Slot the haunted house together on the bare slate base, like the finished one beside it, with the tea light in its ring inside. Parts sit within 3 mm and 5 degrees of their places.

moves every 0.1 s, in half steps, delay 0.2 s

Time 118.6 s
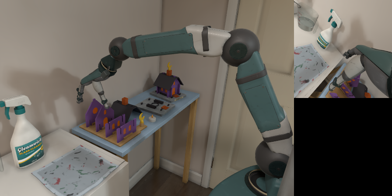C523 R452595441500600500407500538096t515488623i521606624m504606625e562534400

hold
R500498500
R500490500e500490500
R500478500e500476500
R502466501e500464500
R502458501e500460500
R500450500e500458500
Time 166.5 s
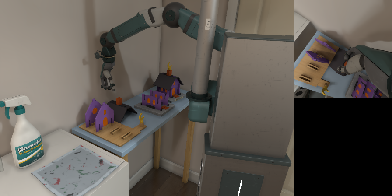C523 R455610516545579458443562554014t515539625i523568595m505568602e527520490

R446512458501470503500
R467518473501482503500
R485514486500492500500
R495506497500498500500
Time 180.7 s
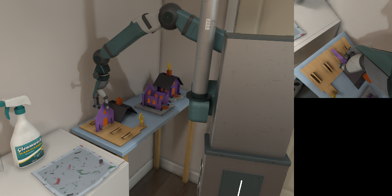C523 R456626494554580473429560536000t518554619i523568594m505570600e522521478

Rt503512492
Rt503512492m500499500
Rt502511492
Rt500511492
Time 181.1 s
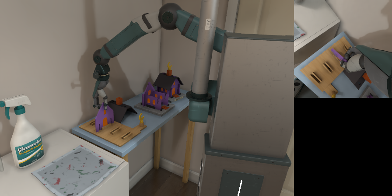C523 R456625494554580473429560536000t520560616i523569593m505571600e522520478

hold
Rt499511493
R500498500
R500488500
R502474501
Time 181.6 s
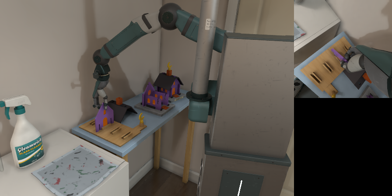C523 R456625494554580473429560536000t519560616i523569593m505571600e522521478

R503456502
R509444508
R524440519500500500500
R541440532
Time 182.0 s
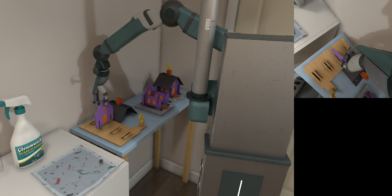C523 R457618495554580473429560536000t518561616i523569593m505572600e525516478

R561446546
R575454557
R585466565499500497500
R587474569
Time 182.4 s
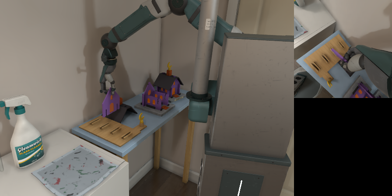C523 R466608502554580473429560536000t518561616i523569593m505572600e531507480

R589482570499498497500
R589484570
R589488570498498499500
R589488570
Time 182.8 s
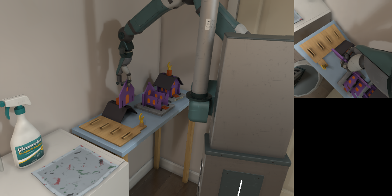C523 R484603516554579473429561535000t518561616i523569593m505572600e542498485

R588488567
R587488569498498499500
R589490570
R587492569498500499500
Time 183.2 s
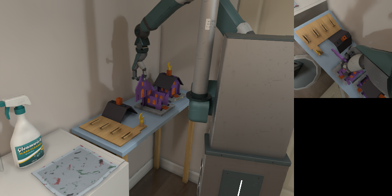C523 R503600531555579473429561535000t518561616i523569593m505572600e552493490

R583494564498500499500
R575496557
R563502550498498499500
R551508540
